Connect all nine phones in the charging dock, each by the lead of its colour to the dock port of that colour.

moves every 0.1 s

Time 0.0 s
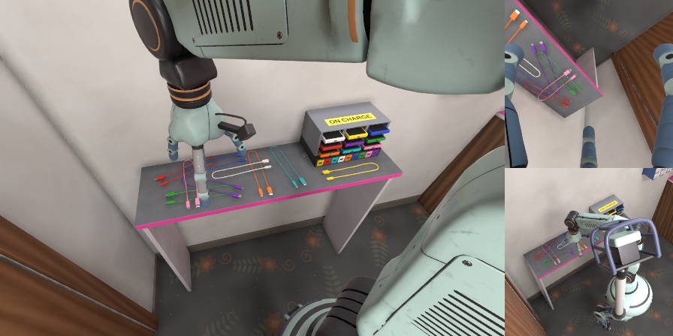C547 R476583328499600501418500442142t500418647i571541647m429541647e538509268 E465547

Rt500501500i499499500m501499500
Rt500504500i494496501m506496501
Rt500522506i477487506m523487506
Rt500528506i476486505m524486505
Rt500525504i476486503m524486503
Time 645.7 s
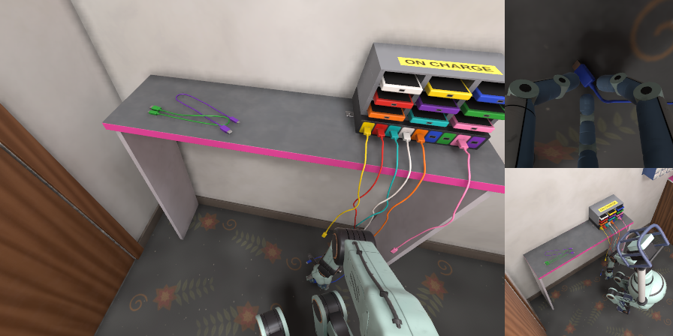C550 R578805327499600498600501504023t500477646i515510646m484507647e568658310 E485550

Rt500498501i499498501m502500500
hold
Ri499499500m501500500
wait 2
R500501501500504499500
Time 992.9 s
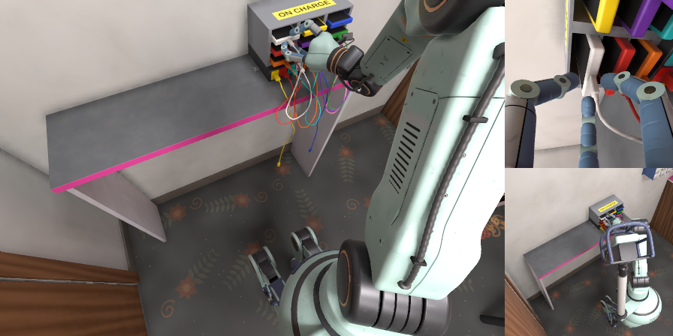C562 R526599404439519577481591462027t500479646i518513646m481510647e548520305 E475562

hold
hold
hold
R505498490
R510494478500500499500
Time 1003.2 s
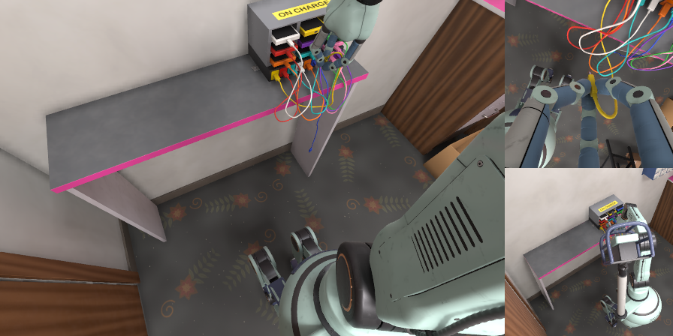C562 R538583363483597520596512524003t500495646i508511647m491506648e540506267 E475562

R502489506494539513500
R502489506493539513500
R502490506493538513500
R503490506493538514500
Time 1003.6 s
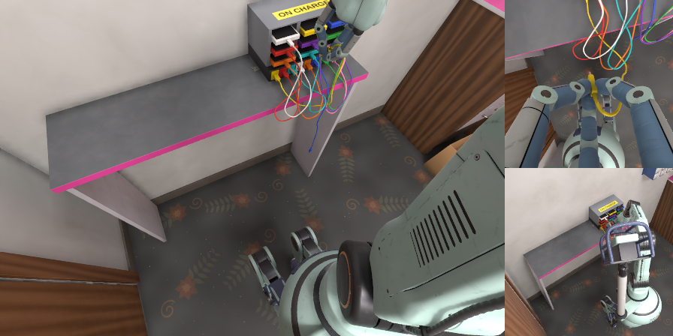C562 R538579366476594522589531465003t500495646i508511647m491506648e540506268 E475562

R503489507492537514500
R503490508491537514500
R504490509490537515500
R506491510490537516500
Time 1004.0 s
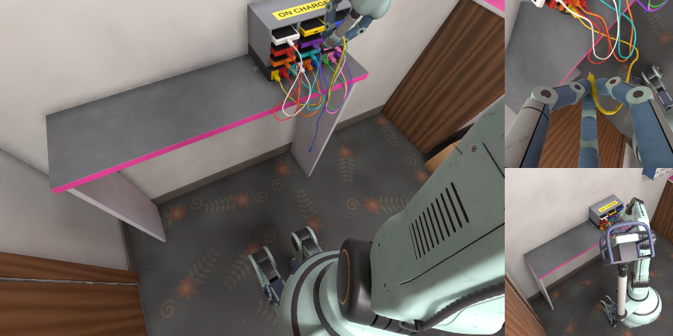C562 R540574369468591525547538421003t500495646i508511647m491506648e541506270 E475562

R506492514490535515500
R503494518490530513500
R504505518496521511500
R506522515506509509500
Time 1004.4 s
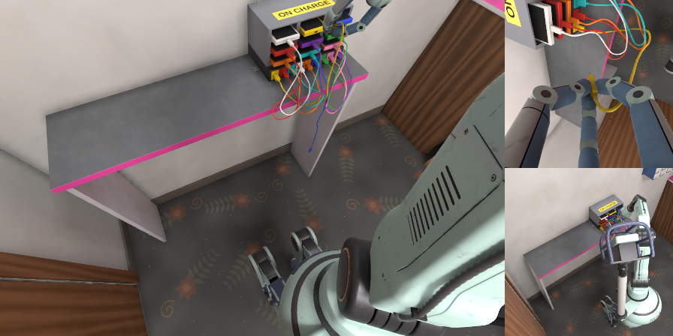C562 R542573376462587530501532405003t500495646i508511647m491506648e542507275 E475562

R511529512515502508500
R516529513520500508500
R520525513522500508500
R522520513521500508500
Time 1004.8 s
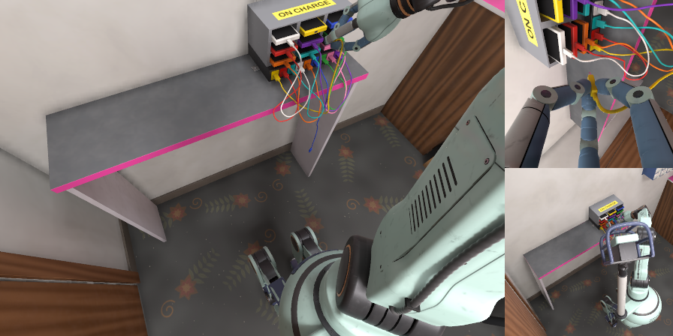C562 R547584383452571551494556417003t500495646i508511647m491506648e544508278 E475562

R522517514521500509500
R522517516522500510500
R515516522524500511500
R503513530524500512500
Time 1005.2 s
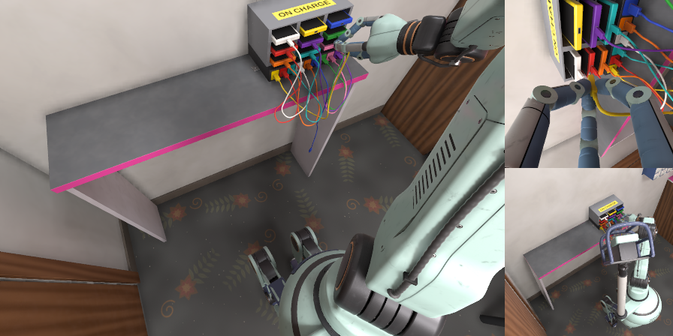C562 R556591392442542570484578439003t500495646i508511647m491506647e553512291 E475562

R493512533520501510500
R487511534516501508500
R486509529510500505500
R488507523
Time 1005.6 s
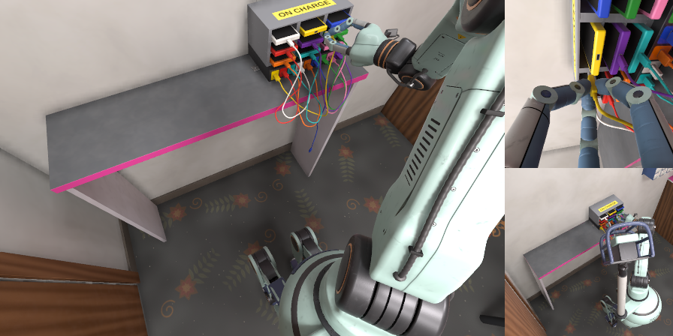C562 R552595406439518577473587459003t500495646i508511647m491506647e559522306 E475562

R492504514
R496501505501500500500
hold
hold
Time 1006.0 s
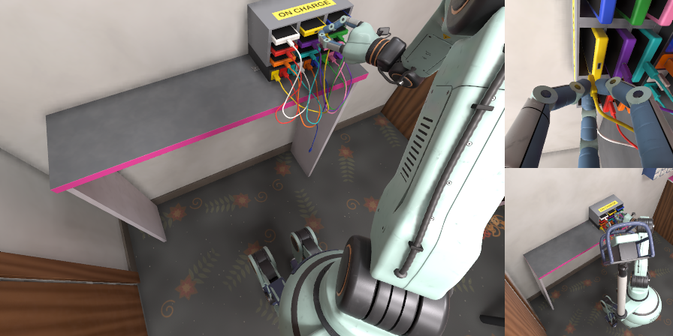C562 R549596409439517577473588460003t500495646i508511647m491506647e558523308 E475562

R500500501
R503503503499499499500
R505506504
R503508504500499499500
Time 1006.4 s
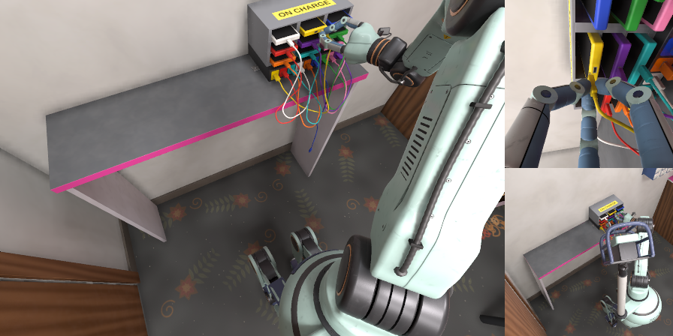C562 R551597411438518577474588459003t500495646i508511647m491506647e559524310 E475562

R500507503
R499504503
R498502503
R498501503
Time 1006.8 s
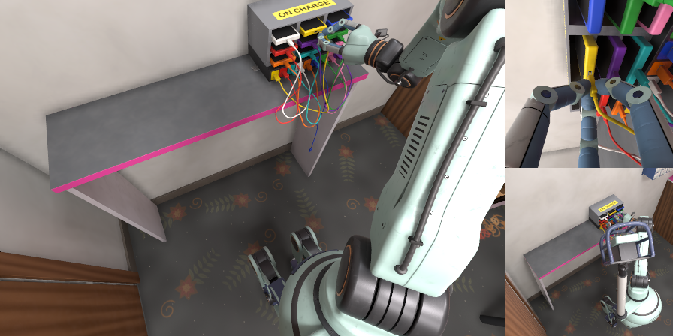C562 R550599412438518576475588459003t500495646i508511647m491506647e560526312 E475562

R497501502
R497501501
R497501501
R497500502
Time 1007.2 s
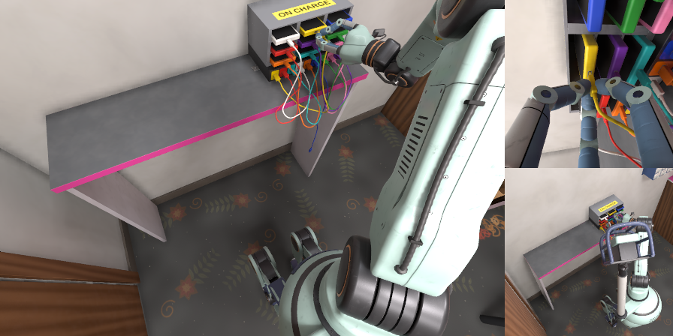C562 R549600413438518576475588459003t500495646i508511647m491506647e559526312 E475562

R497500502
R497501501
R497501501
R498500502
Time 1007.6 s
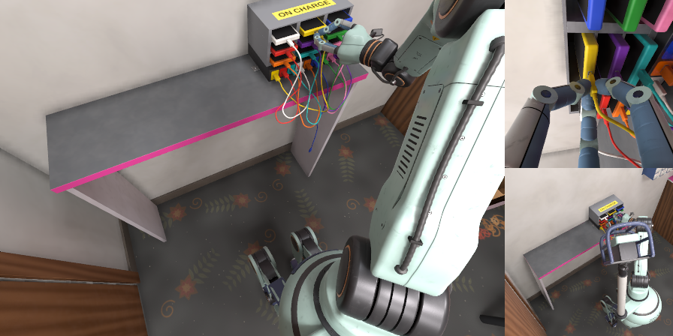C562 R548600413438518576475588459003t500496645i508511647m491506648e559526312 E475562

R498500503
hold
hold
hold
R498500504
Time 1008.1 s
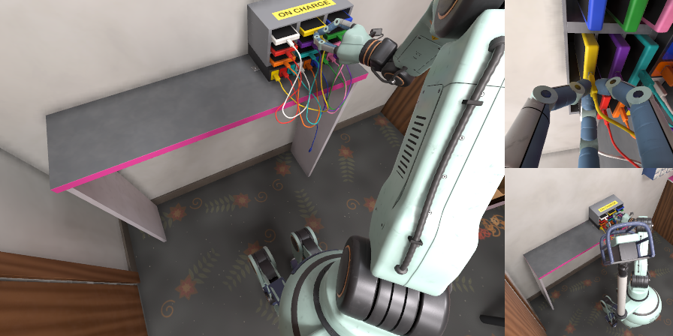C562 R547600414438518576475588459003t500496645i508511647m491506647e559526312 E475562

R497500506
R496499507
R496499507m501499499
R497500506m502498498
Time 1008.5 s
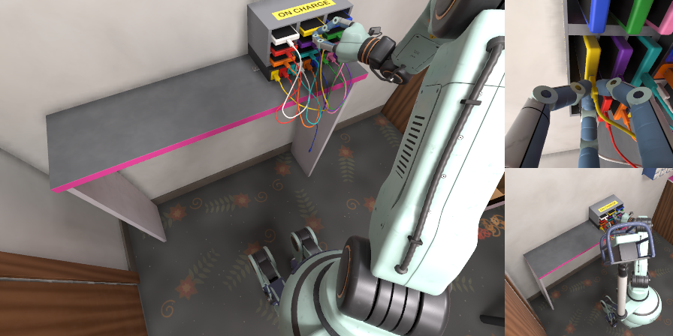C562 R547599415438518576475588459003t500497644i508512647m490506648e558527313 E475562

Rm503497497
Rm505496496
Ri489482491m506494496
Rm507493496
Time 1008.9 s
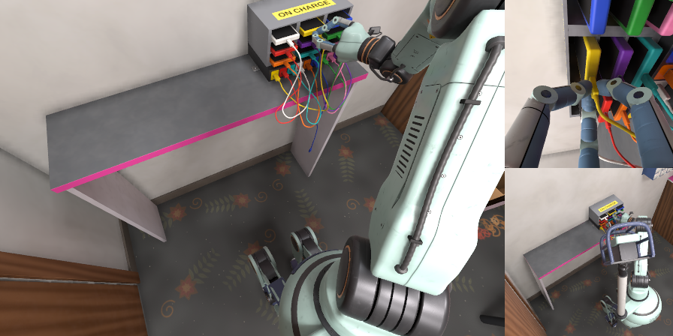C562 R547599415438518576475588459003t500497644i508512647m490506647e558527313 E475562

R498500503
R499500500
R500500498
hold
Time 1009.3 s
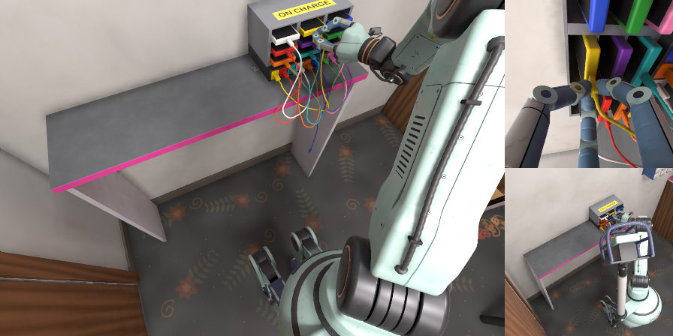C562 R547600414438518576475588459003t500496645i508511647m490505647e559527313 E475562

hold
Rt500505497i494490495m496502500
Rt500484500i511506500m490506499
Rt500488498i510505499m490506499
Rt500487497i510506498m491506500
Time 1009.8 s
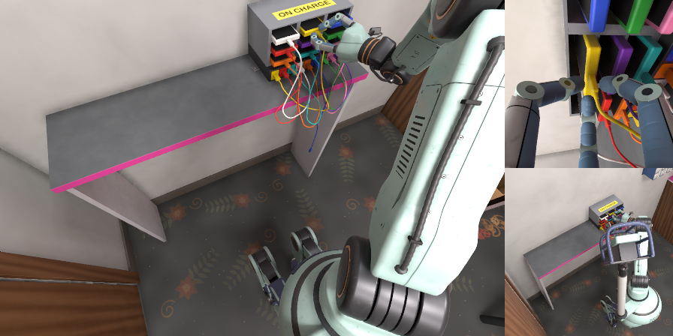C562 R547599414438518576475588459022t500485643i516515646m482510646e559527313 E475562

Rt500490501i506502500m497502501
Rt500495504i502497501m501500501
Ri499495501
Rm502499500
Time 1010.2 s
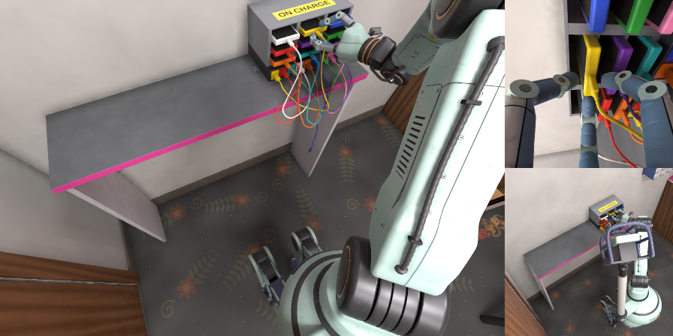C562 R547599414438518576475588459028t500478647i519513646m481511647e559527313 E475562

Ri499497500
hold
hold
R505497489
R511494477500500499500
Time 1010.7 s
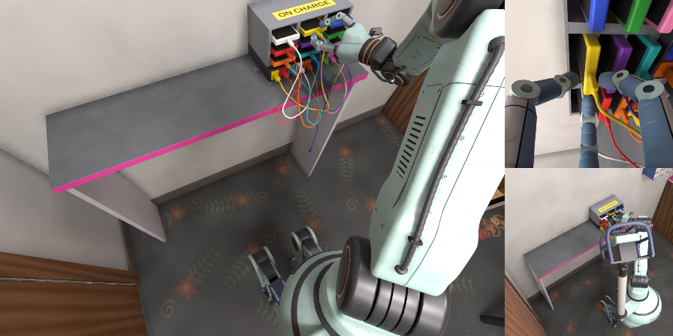C562 R548599412438518576475588459027t500479647i518511646m482511647e559526311 E475562

R516491466499500495500
R520490459498500489500
R523492455497498478500
R526496453495496469500
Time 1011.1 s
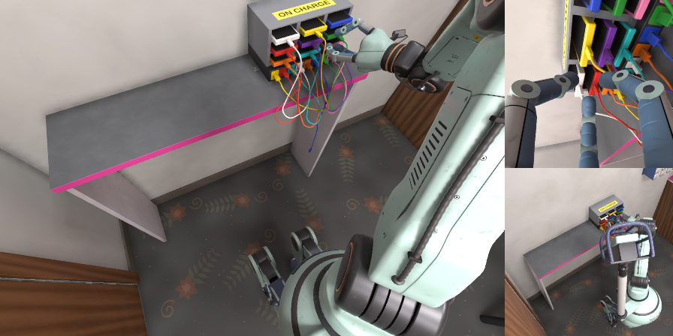C562 R556596396442530576491590457027t500479647i518511646m482511647e557516298 E475562

R525502457494494465500
R522509463494492465500
R518520472493489465500
R513529479491485467500
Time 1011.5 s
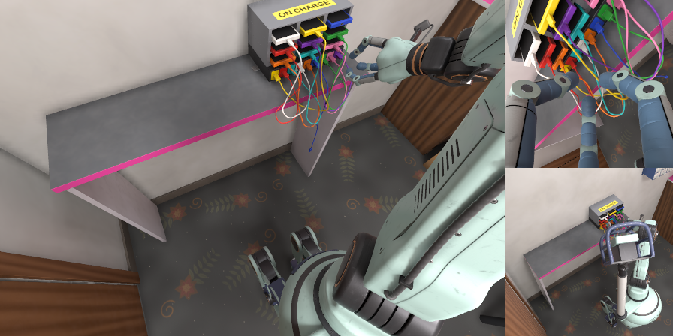C562 R566601379459562566541578452026t500479647i518511646m482511647e550510284 E475562

R509533486491482469500
R506534490492480470500
R504534493493479471500
R503533495493478472500
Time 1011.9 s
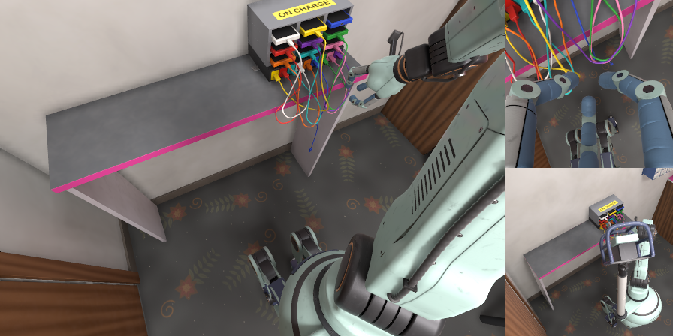C562 R570617374476584548582544464026t500479647i518511646m482511647e549510286 E475562

R502532496494476474500
R501532497495475475500
R500533497495474476500
R499533498495473478500
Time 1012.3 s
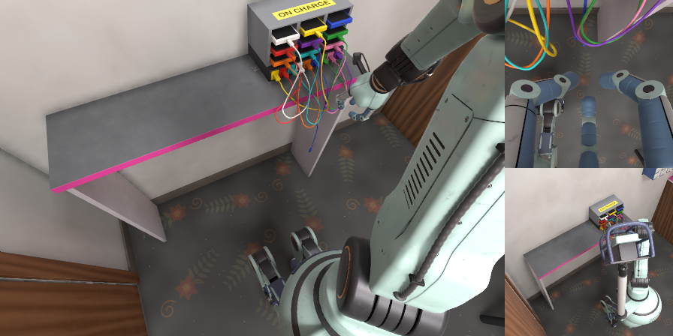C562 R571631372495593536600506497026t500479647i518511646m482511647e549513293 E475562

R500534498496472479500
R501534498497471480500
R500535498497470481500
R500536499497469482500
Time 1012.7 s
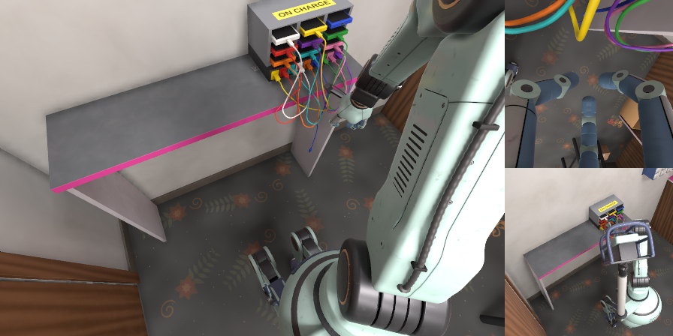C562 R572647372510594532589477540026t500479647i518511646m482511647e548519303 E475562

R501537499498469484500
R501539499498467485500
R501541501499467487500
R501543502500467490500
